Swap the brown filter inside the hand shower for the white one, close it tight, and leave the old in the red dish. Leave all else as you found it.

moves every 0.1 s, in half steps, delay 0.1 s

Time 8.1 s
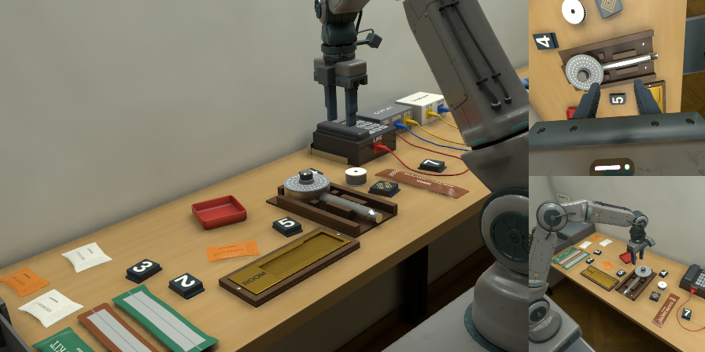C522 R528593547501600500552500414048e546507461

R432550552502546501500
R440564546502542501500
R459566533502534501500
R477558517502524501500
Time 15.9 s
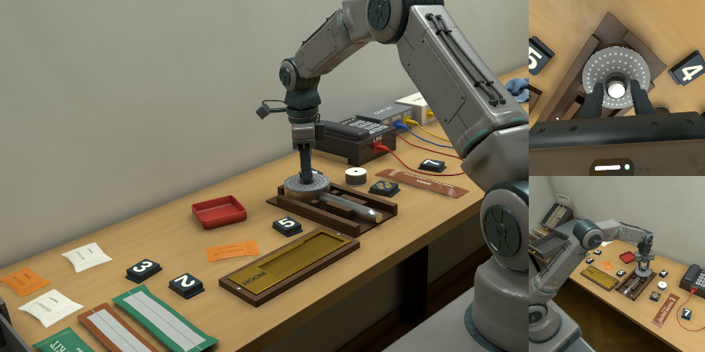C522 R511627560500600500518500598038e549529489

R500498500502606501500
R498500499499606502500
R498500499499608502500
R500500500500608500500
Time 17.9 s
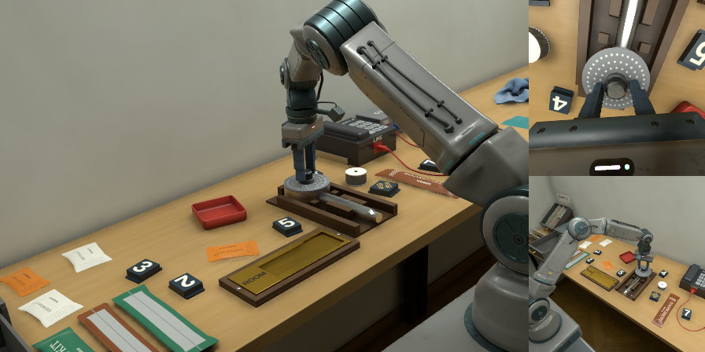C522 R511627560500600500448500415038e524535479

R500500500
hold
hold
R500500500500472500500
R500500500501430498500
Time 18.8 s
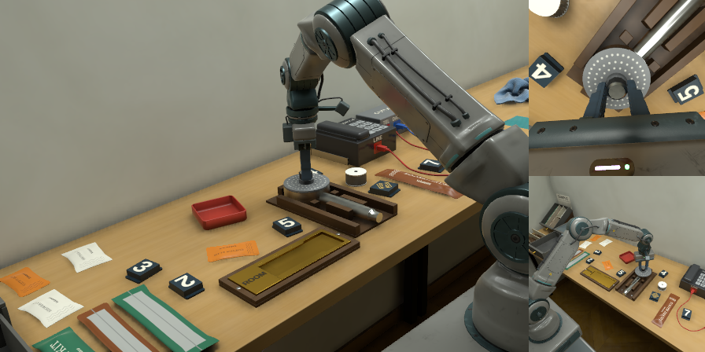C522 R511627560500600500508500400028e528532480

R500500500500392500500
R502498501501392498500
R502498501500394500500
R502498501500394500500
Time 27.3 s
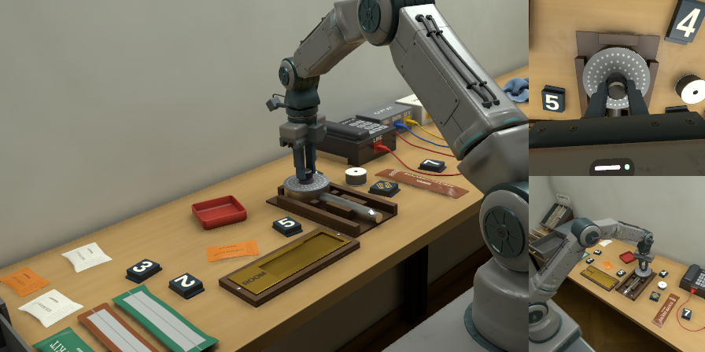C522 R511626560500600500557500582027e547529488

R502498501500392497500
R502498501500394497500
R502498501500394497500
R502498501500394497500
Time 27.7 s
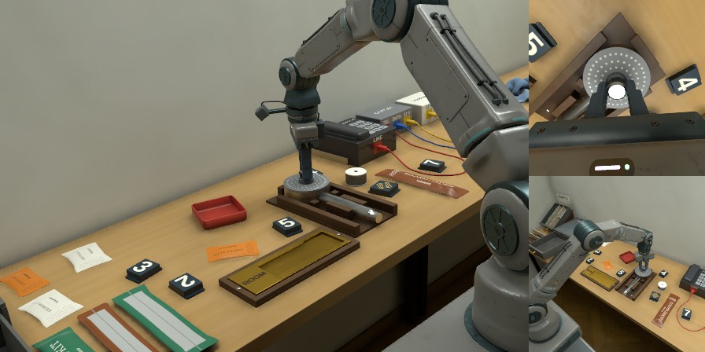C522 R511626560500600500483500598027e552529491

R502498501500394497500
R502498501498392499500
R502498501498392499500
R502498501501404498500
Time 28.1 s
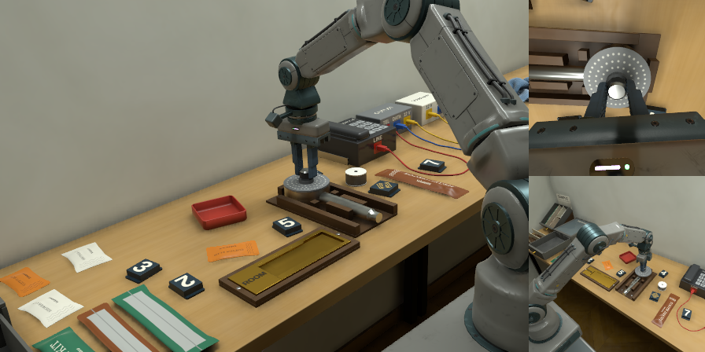C522 R511626560500600500418500557027e557531493

R502498501501442498500
hold
hold
R500500500500500500500
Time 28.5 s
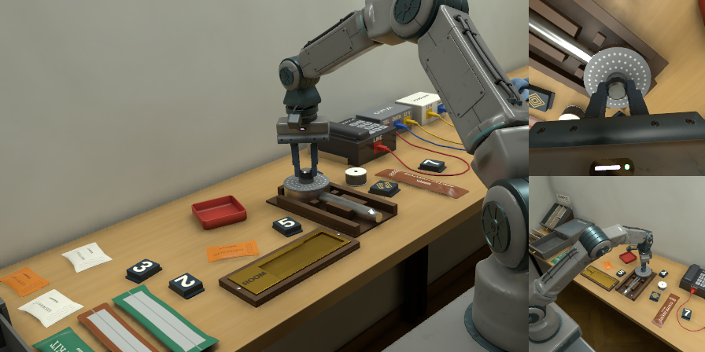C522 R511626560500600500401500515027e561532495

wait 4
R500500500500500500500
hold
hold
hold
R500500500500500500510
hold
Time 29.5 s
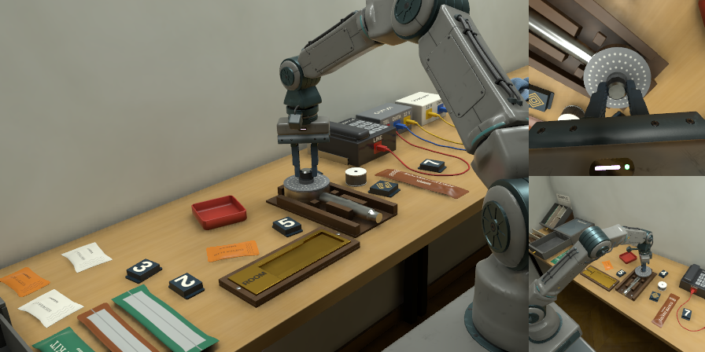C522 R511626560499600500401499514027e561532495

hold
hold
R500500500501514498500
R502498501501554498500
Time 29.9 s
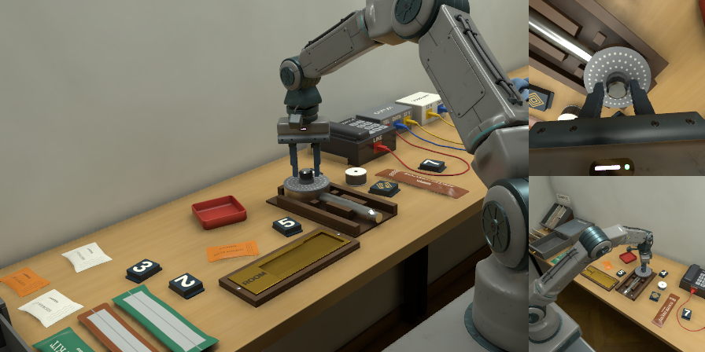C522 R511626560499600500401499514037e561532495

R500498500500590500500
R501498498499604502500
R501500498499606502500
R500500500502608501500
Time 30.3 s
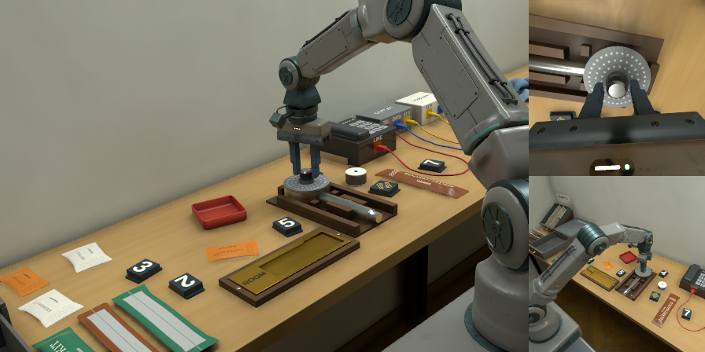C522 R511626560500600500430500571037e555530492

R500500500502608501500
R500500500500606500500
R500498500500606500500
R498500499502606501500
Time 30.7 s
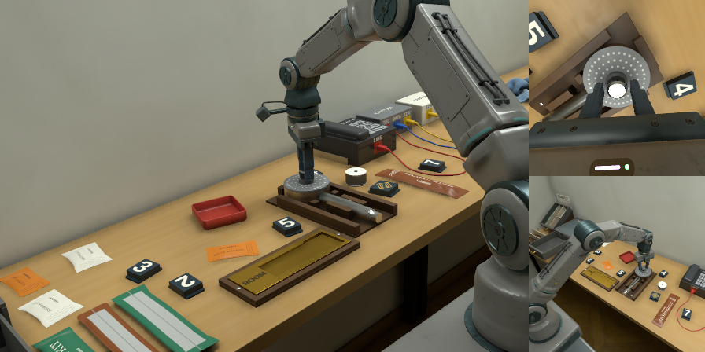C522 R512626560500600500491500600037e551529490

R501500498502606501500
R500500500499606502500
R499498502499608502500
R500500500502608501500
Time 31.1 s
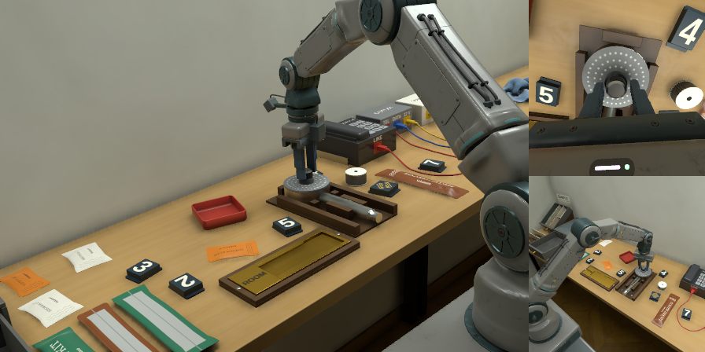C522 R511626560500600500564500577037e546529488

R501500498502606501500
R500500497500606500500
R500500500499606502500
R500500500500606500500
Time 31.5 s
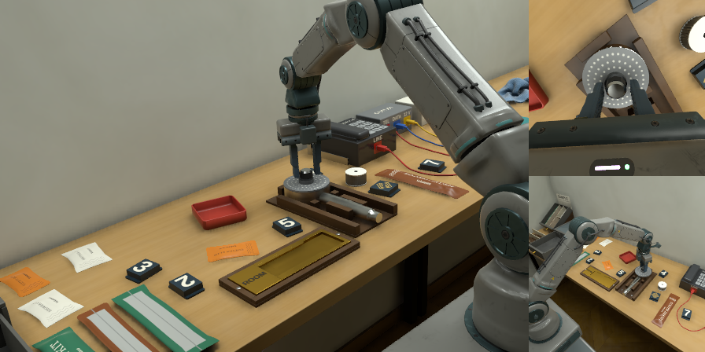C522 R512626560500600500600500509037e540529485

R500500500500606500500
R498500499502606501500
R500500500502594501500
R500500500500556500500
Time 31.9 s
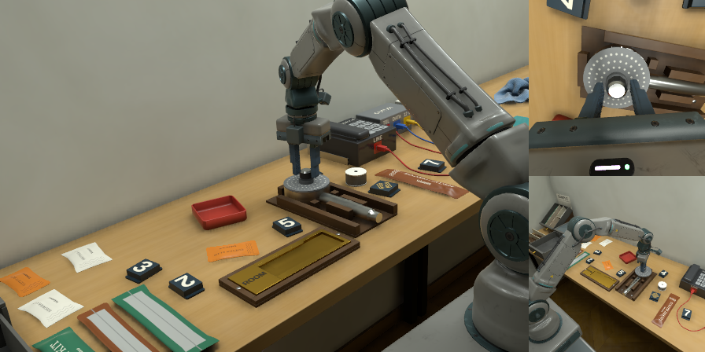C522 R511626560500600500571500430037e533530482

hold
hold
R501500498500500500485
hold
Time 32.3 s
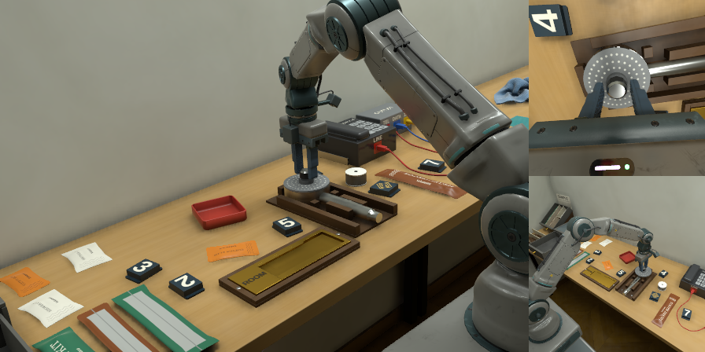C522 R511626560500600500559500419037e532531482

hold
hold
R500500500500486500500
R500500500500446500500
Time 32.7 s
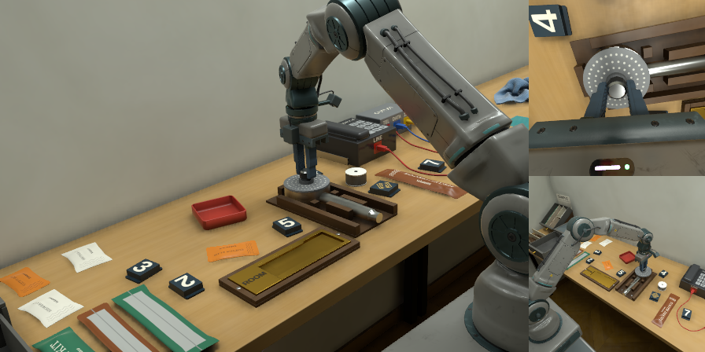C522 R511626560501600500560500420027e533530482

R500498500500408500500
R502498501500392500500
R502498501500390500500
R502498501500390500500
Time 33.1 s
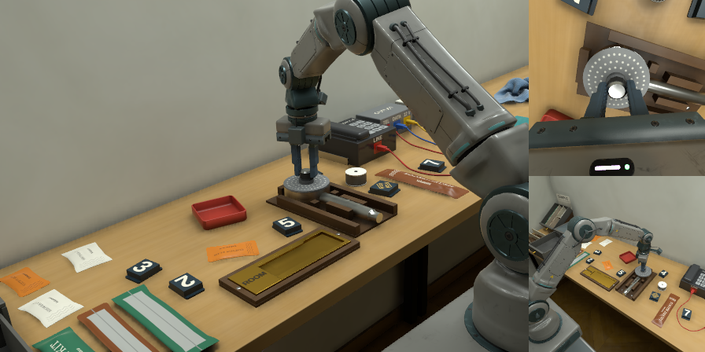C522 R511626560500600500596500473027e538529484

R500498500498390499500
R500498500500390497500
R500498500501390498500
R502498501500390497500
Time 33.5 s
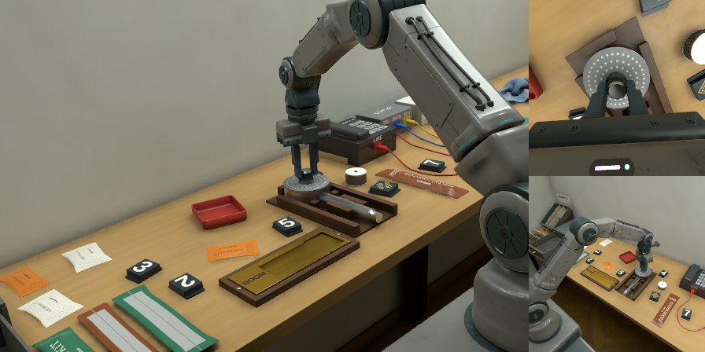C522 R511626560500600500591500542027e543529486

R502498501500390497500
R502500501498390499500
R502500501500390497500
R502498501500390497500
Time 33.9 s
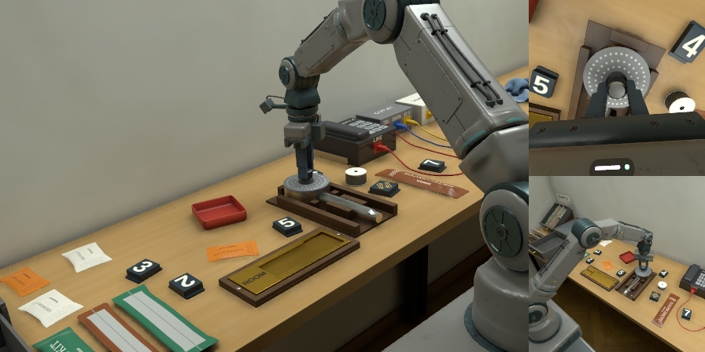C522 R511626560500600500523500597027e550529489

R502498501501390498500
R502498501501392498500
R502500501500392497500
R502500501500390497500
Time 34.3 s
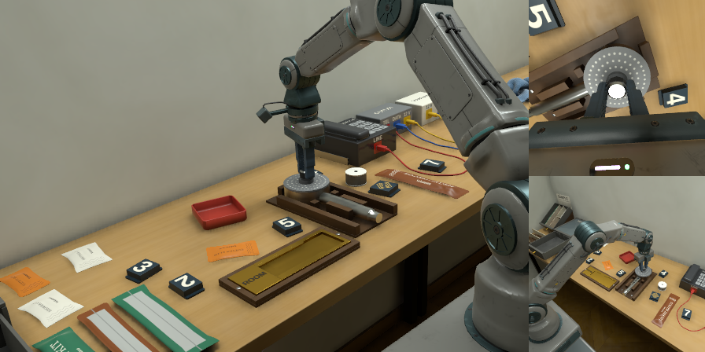C522 R511626560500600500455500589027e554530491

R502500501498390499500
R502498501498390499500
R502498501500404497500
R502496501501444498500
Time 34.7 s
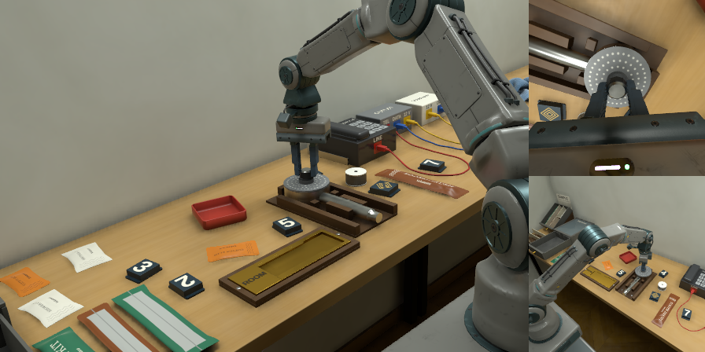C522 R511626560500600500404500529027e559532494

R503494500
R503494500500498500500
R500498500
hold
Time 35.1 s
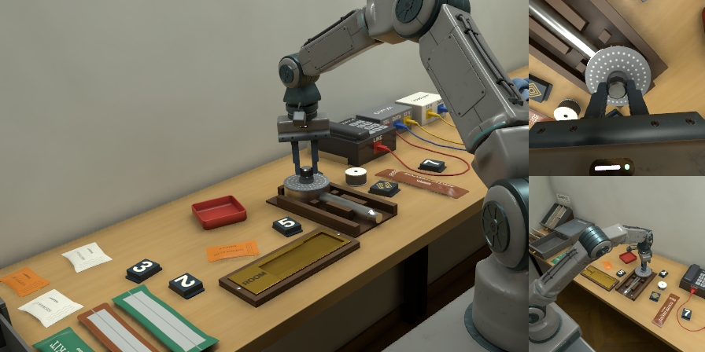C522 R511625560500600500400500504027e561532495

hold
hold
R501488498
R500476497500504500500
R491470492502520501500
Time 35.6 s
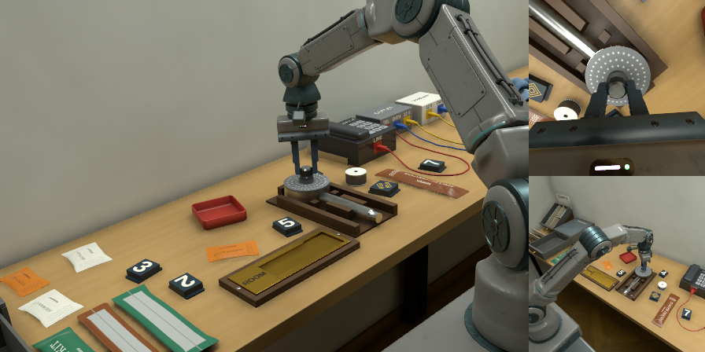C522 R511624560500600500400500504027e561531495

R475474484502540501500
R456482468500558500500
R443494456499570502500
R435506453500578503500
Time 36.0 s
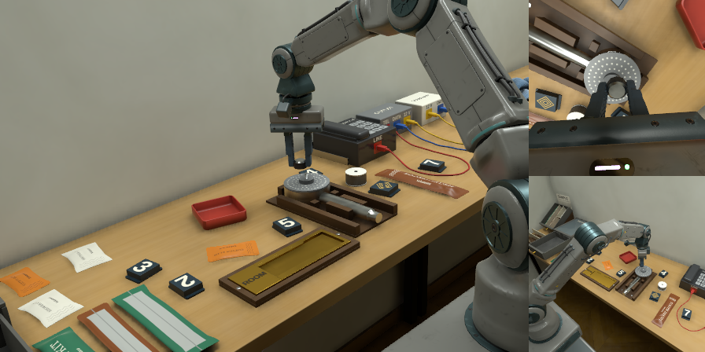C522 R507619557500600500405500530027e557528491

R435520453502582501500
R441538458500584500500
R452552467499584502500
R469566478499580502500
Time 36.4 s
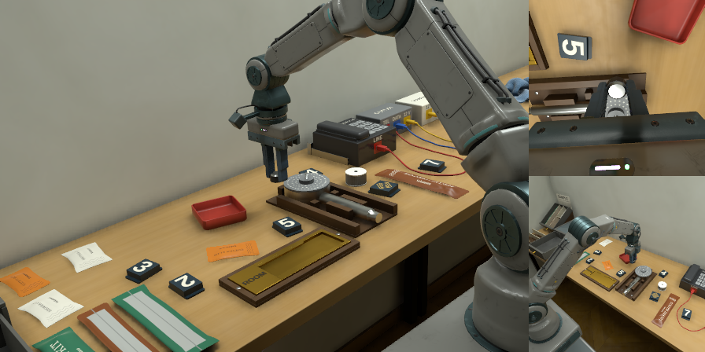C522 R492624546500600500444500583027e544527486

R482570487500576503500
R491558495502566501500
R498542499500552500500
R500528500500530500500
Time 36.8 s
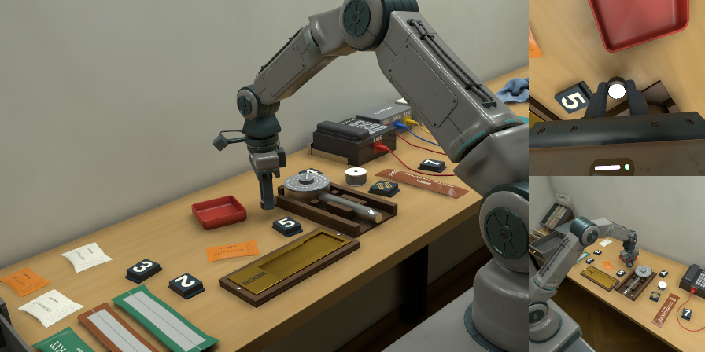C522 R489636544500600500488500599027e538531486

R500518500
R501510498
hold
hold
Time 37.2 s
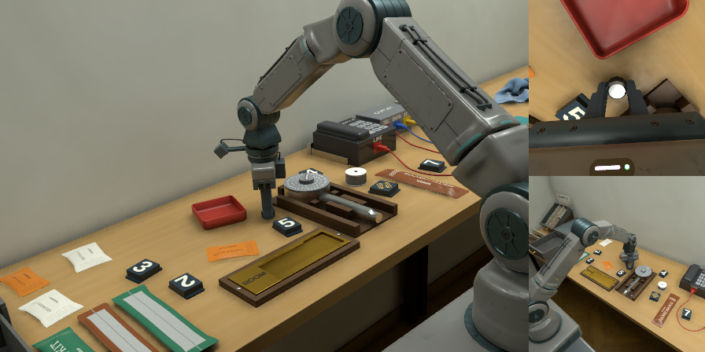C522 R489641544500600500502500600027e537533486

R500502500500500500517
hold
hold
hold
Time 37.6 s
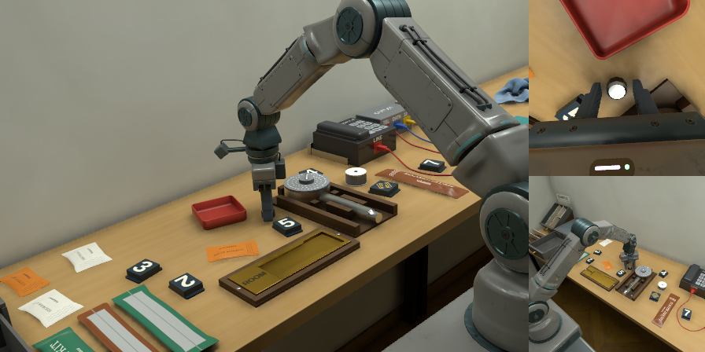C522 R489641544500600500502500600044e536533486

R500486500500504500500
R502462501500514500500
R507436504500528500506
R519420511500542500500
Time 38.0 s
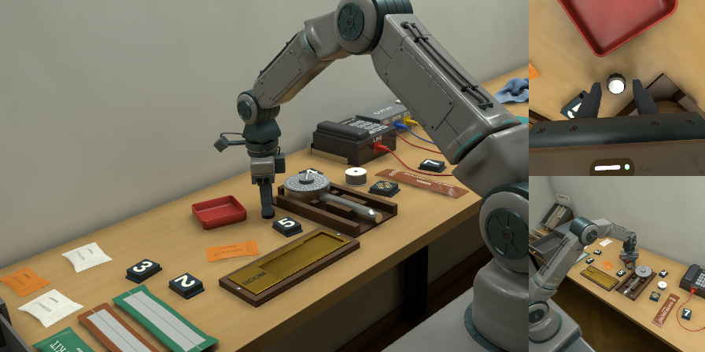C522 R489634544500600500512500599046e537530484

R536422526500554500500
R557436541500560500500
R572460551499562502500
R578482556499562502500
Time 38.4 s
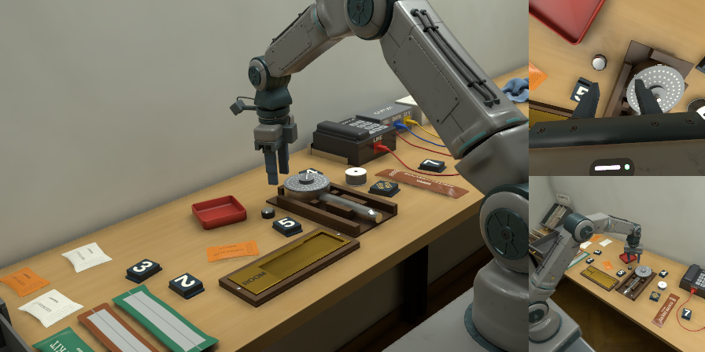C522 R498621550500600500547500588050e540525482

R569500551500554500500
R550514537500544500500
R527516521500528500500
R511508509500512500500
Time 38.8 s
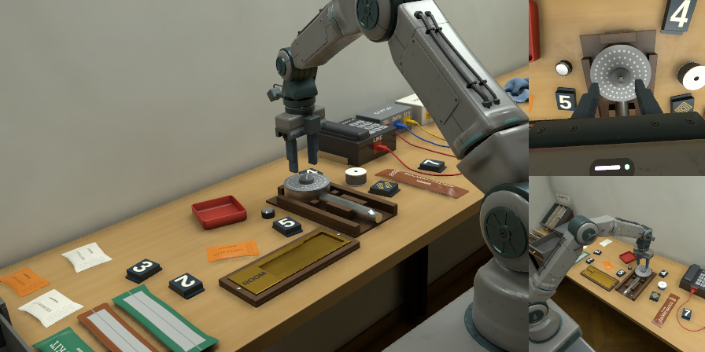C522 R511622560500600500576500565050e545526485

hold
hold
hold
R498520499
R497540500
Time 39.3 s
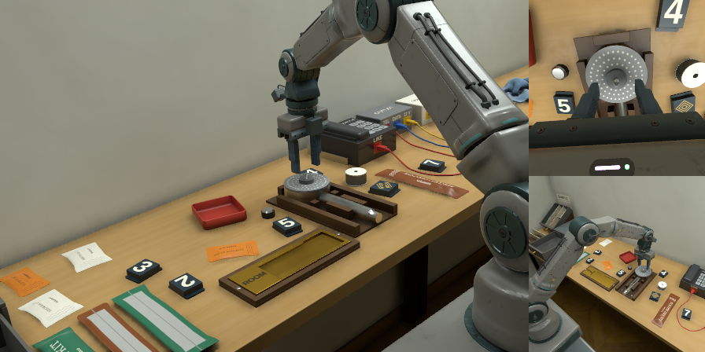C522 R511622560500600500577500563050e544528486

R497542500
R499530502
R500514500
hold
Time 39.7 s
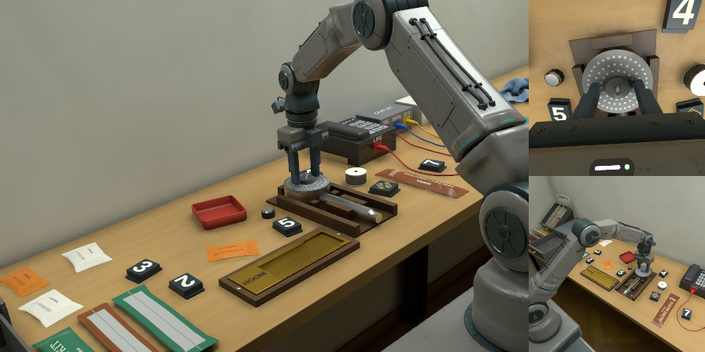C522 R511629560500600500577500563050e543530488

hold
R500500500500500500478
hold
hold
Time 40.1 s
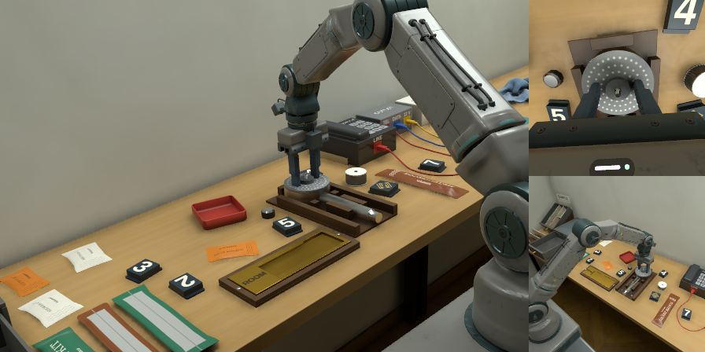C522 R511630560500600500577500563033e543531488

hold
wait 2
R501482498
R501464498501502498500
R504454498
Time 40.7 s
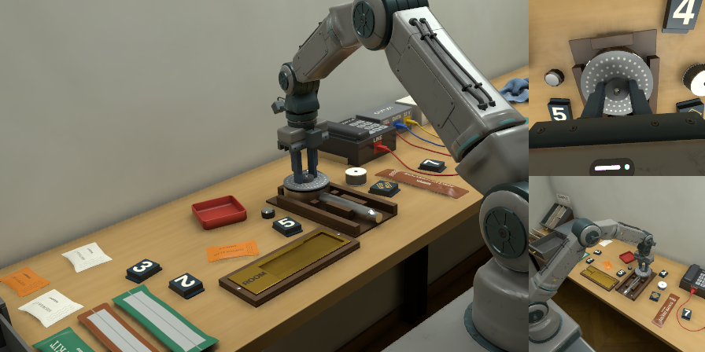C522 R511628560500600500577500563033e544530488

R511458496500500500500
R542468488
R571478479
R593488472
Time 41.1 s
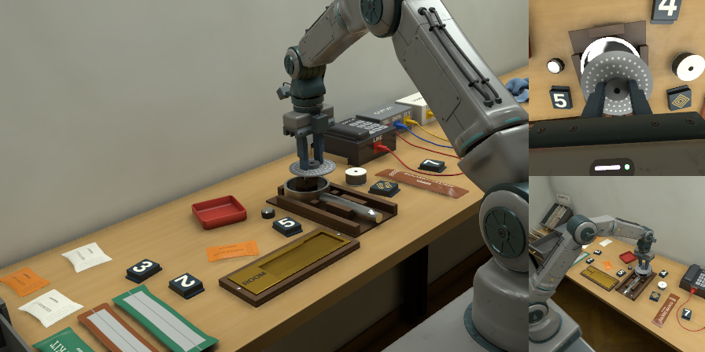C522 R517620559500600500578500563033e546525484

R602496467
R605500466
R605500466
R605504466
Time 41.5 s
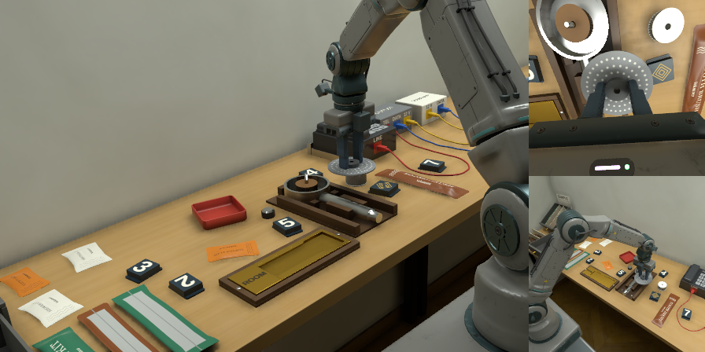C522 R538619552500600500578500563033e557515478

R605508466
R604518468
R600532470
R585552475
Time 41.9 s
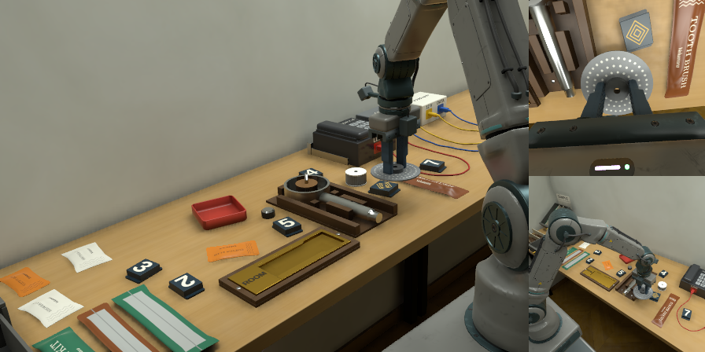C522 R563623544500600501578500563033e569509473

R567570481
R538574490
R514564496
R501544498
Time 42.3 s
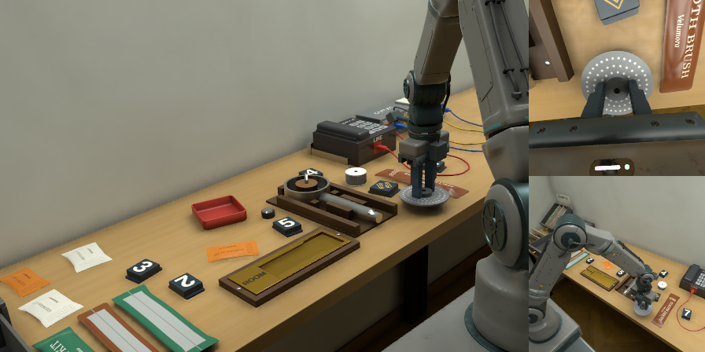C522 R572636541500600500578500563033e573512478

R500528500
R500512500
R500504500
hold
hold
R500500500
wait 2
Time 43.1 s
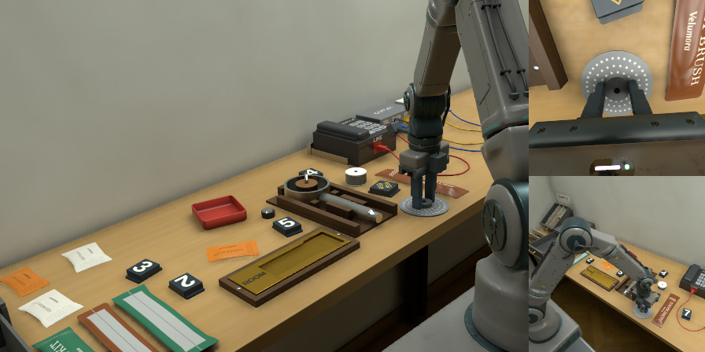C522 R572640541500600500578500563033e573515481

hold
R500500500500500500515
hold
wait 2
R500492500
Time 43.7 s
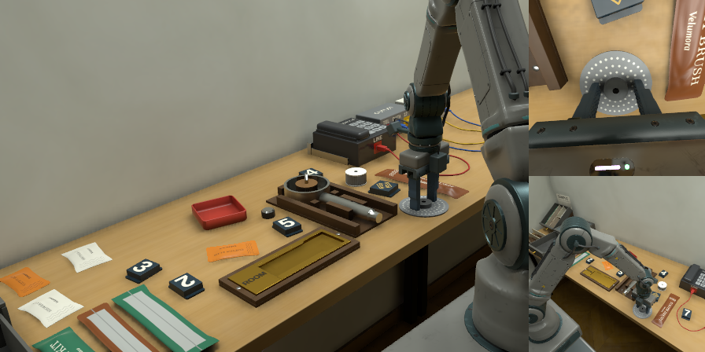C522 R572640541500600500578500563048e573515481

R500472500
R492448501500500500513
R474430506
R450428515
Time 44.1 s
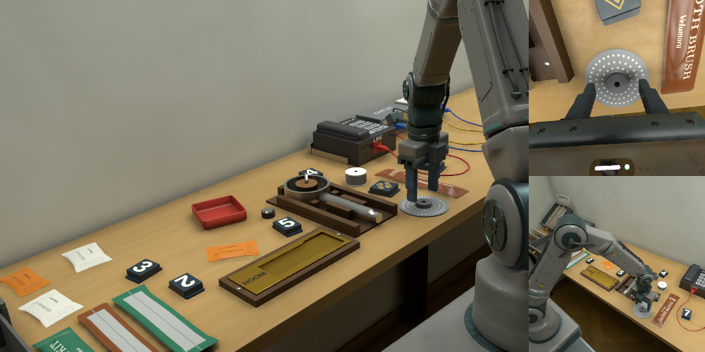C522 R571633541500600500578500563061e572513478

R428442523
R411460527
R403476530
R402488532
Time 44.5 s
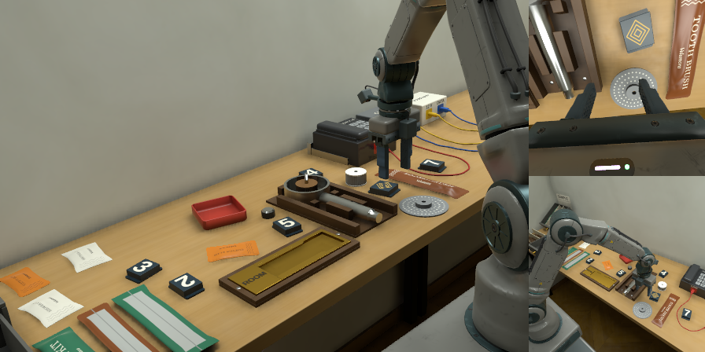C522 R553621547500600500578500563061e564511475

R402496532
R400498530
R400500530
R400500530
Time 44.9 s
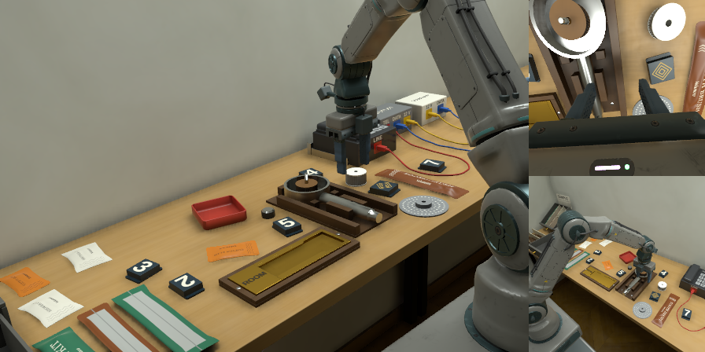C522 R531621554500600500578500563061e555517480

R403502530
R413506528
R435512521
R460514513
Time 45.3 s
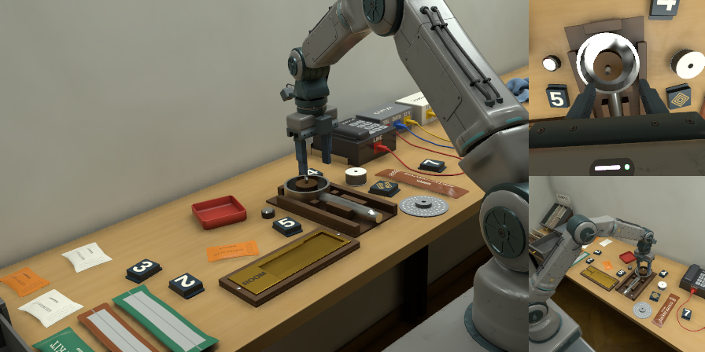C522 R515622559500600500578500563061e547524484

R482508506
hold
R500500500
hold
R500508500
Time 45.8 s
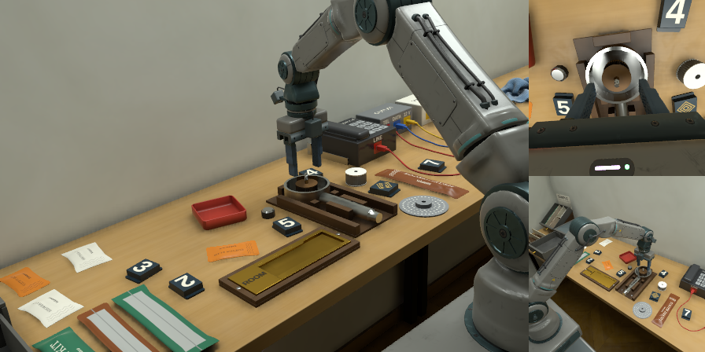C522 R511623560500600500578500563061e544528486

R500526500
R500540500
R500542500
R500536500
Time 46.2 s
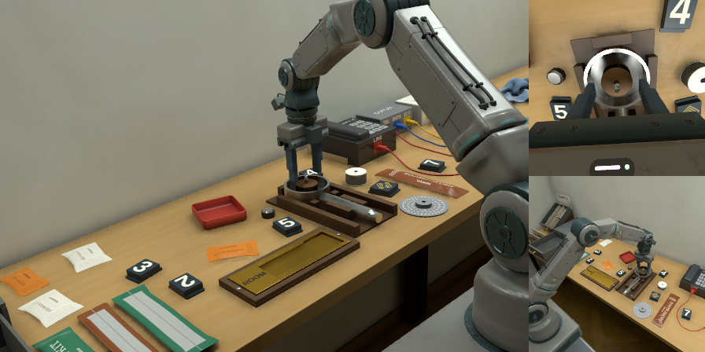C522 R511629560500600500578500563061e543530488

R501530498
R500522500
R500510500
hold
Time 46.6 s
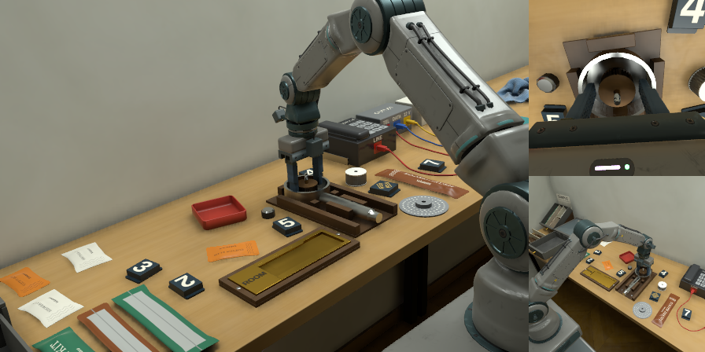C522 R511635560500600500578500563061e543532489

R500500500500500500485
hold
hold
hold
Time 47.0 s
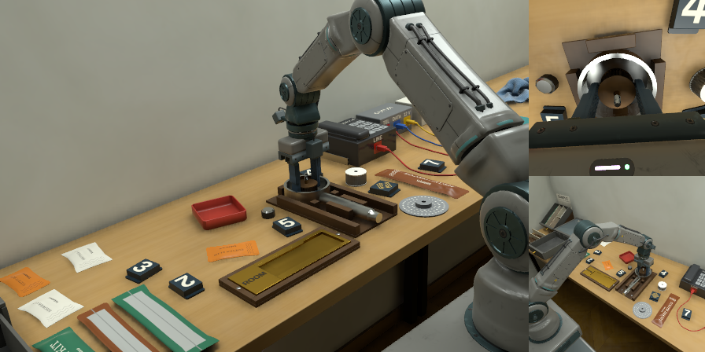C522 R511635560500600500578500563049e543532489

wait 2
R500480500
R500458500
R501444498
R501442498
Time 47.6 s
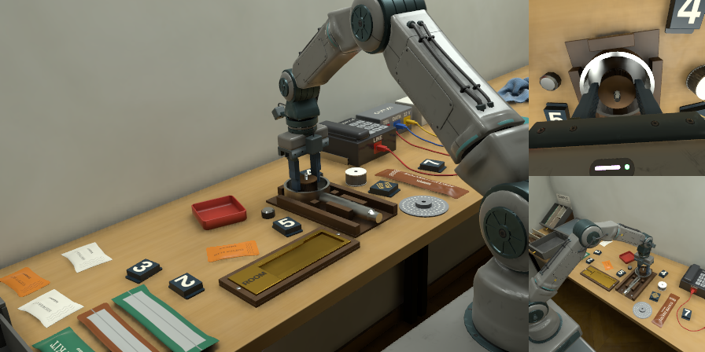C522 R511631560500600500578500563049e543531488

R498444499
R493450496
R468462491
R441474486
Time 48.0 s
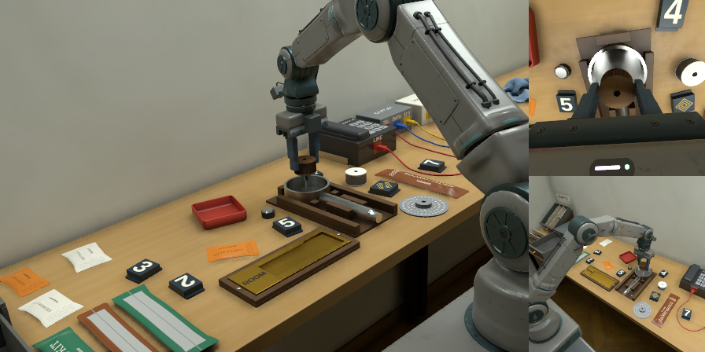C522 R510619560500600500578500563049e544526485

R416488478
R403496475
R399500474
R397504473
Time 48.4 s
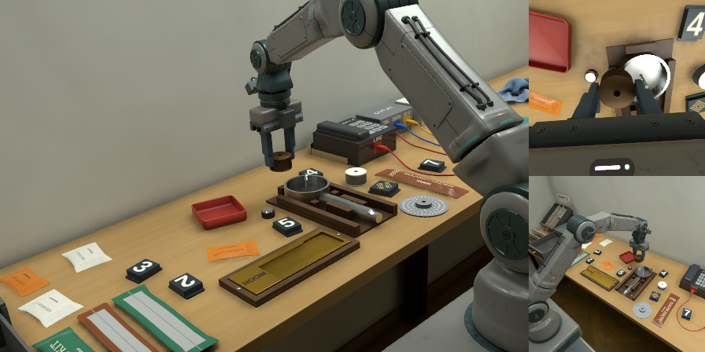C522 R492616555500600500578500563049e534530483

R397510475
R399518477502500501500
R409534477
R420546479
